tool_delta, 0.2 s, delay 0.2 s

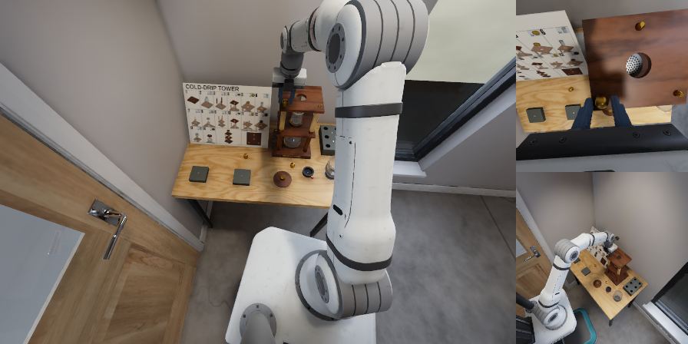R 107 511 638, 1 100 9, 100 0 -8, 31. Camera 844, 0 85 52, 100 0 0

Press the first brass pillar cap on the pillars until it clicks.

R502500484499490500500
